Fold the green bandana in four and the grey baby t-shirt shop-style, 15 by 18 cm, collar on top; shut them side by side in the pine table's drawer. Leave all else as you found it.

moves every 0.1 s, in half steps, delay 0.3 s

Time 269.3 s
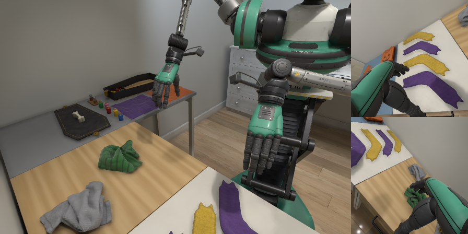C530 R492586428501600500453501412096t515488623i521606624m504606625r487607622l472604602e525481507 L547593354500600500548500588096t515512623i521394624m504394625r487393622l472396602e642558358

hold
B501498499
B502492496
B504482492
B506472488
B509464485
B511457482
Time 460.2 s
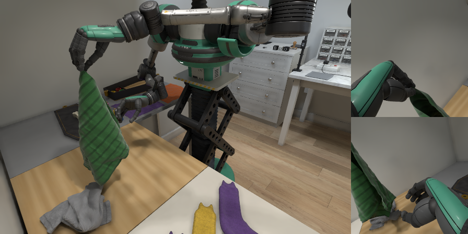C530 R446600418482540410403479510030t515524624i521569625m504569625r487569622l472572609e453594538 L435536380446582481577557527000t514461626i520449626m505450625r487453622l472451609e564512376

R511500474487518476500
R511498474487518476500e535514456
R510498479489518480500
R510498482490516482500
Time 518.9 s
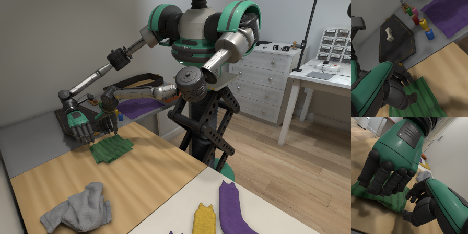C530 R398630429519596478561471426026t514527625i521567625m504567625r487568621l472570609e421565516 L420630445508599492576489436025t515473624i521433625m504433625r487432622l472431609e511564407

R496474499501524501500 L545478474507476513500
R496478496501528501500 L547482467507476513500
R494478494501530501500 L548482460506476514500
R494482492501530501500 L551484452506476514500
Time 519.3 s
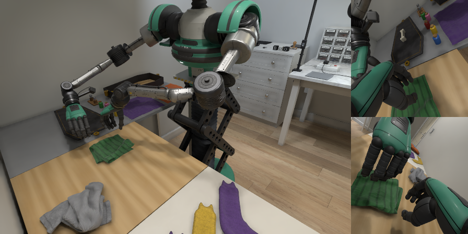C530 R396622429514596476549473417026t514527625i521567625m504567625r487568621l472570609e418562528 L429621440498600500587502451025t515473624i521433625m504433625r487432622l472431609e528565393

R494484492501528501500 L551486446506476514500
R494486489501526501500 L548492446506476511500
R494488489501524501500 L544496450504480510500
R494492492500518500500 L535498462503486508500
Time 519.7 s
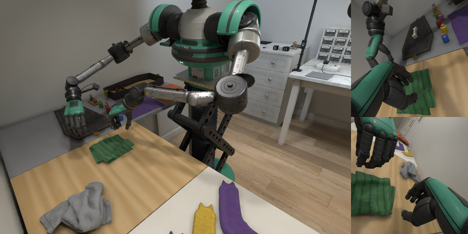C530 R395619428509597476533474409026t514527625i521567625m504567625r487568621l472570609e418560533 L437618434489599503593511465025t515473624i521433625m504433625r487432622l472431609e541567388

R496498496500512500500 L525500472503490506500
L513498484
L504500493500498500500
hold
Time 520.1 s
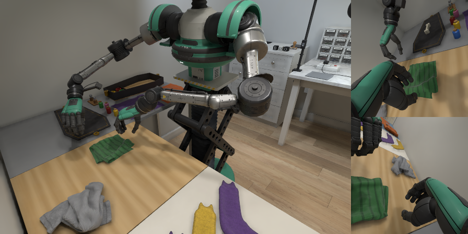C530 R394617426504597476518475405026t514527625i521567625m504567625r487568621l472570609e417558535 L445617424481598504596519479025t515473624i521433625m504433625r487432622l472431609e556567385

hold
hold
R503500500 L490502496
R503502500500502500500 L477504492500498503500
R504506499499502499500 L462506485
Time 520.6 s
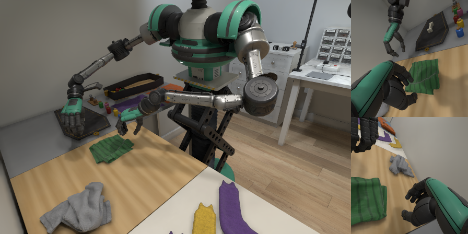C530 R393617426504597476516475404026t514527625i521567625m504567625r487568621l472570609e417558536 L447617421480598504596521481025t515473624i521433625m504433625r487432622l472431609e559567385

R504508499497502500500e499498504 L452508480501498504500
R507512499496502499500 L440512475501498507500e456500504
R507512499494502500500 L438516475501498507500
R510516499494502500500 L436516473500498508500
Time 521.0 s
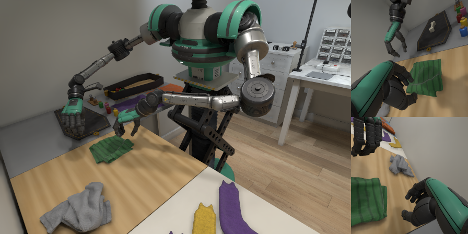C530 R394617426504597475515475404026t514527625i521567625m504567625r487568621l472570609e417558536 L443617420479598504596522482025t515473624i521433625m504433625r487432622l472431609e556568386

R511516497494504500500 L440518475500498508500
R513518496496504499500 L446520478500496508500
R513518496496502499500 L450520479501496507500
R513520496494502500500 L453522482501496507500
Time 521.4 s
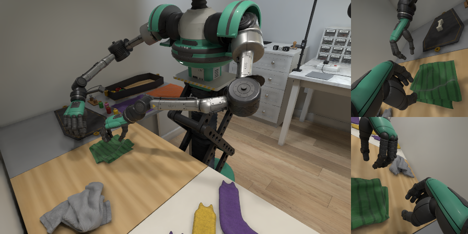C530 R395620425504596472513472405026t514527625i521567625m504567625r487568621l472570609e418559537 L430620415475597505595526483025t515473624i521433625m504433625r487432622l472431609e547568387

R513522496494502500500 L455522483500498508500
R516522493494502500500 L460524486499498507500
R516524493494504500500 L463524486500496506500
R520526491494504500500 L466528489500496506500
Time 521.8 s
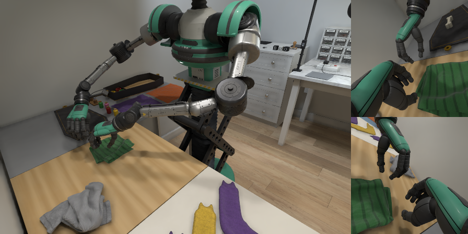C530 R398624424504595469511469406026t514527625i521567625m504567625r487568621l472570609e419561537 L420625410470595505594531486025t515473624i521433625m504433625r487432622l472431609e538569391

R523528491496504499500 L466532492500496506500
R520528491496504499500 L473532493500496506500
R514528494497504500500 L482528496501496504500
R508524497 L493524496500496503500
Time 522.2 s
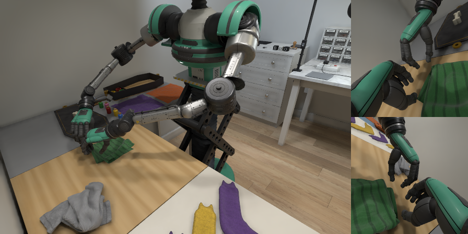C530 R401629423503594465509465407026t514527625i521567625m504567625r487568621l472570609e421565537 L411630408466594505593535488025t515473624i521433625m504433625r487432622l472431609e531570395

R504518499 L497518497
R500514500 L501516499
R500512500 L500510500
R501510501 L500508503
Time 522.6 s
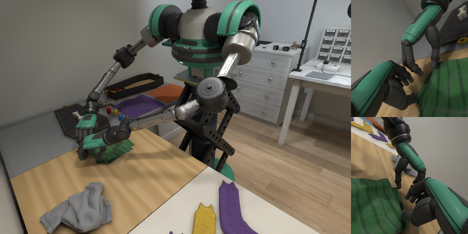C530 R404634421503593463507463407026t514527625i521567625m504567625r487568621l472570609e423568536 L407636407463593504592537490025t515473624i521433625m504433625r487432622l472431609e526571399

L499504501
hold
hold
hold
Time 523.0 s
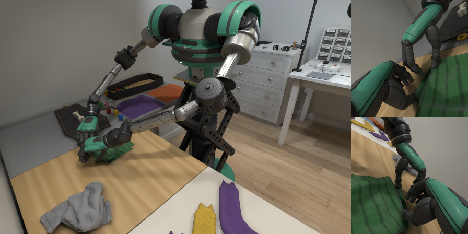C530 R404637421503593463507463407026t514527625i521567625m504567625r487568621l472570609e424570535 L407638407463593504592537490025t515473624i521433625m504433625r487432622l472431609e525571400

R500500500
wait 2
R499500499 L501500499
R500502497 L500502497
R500502497
R500504497 L497504500
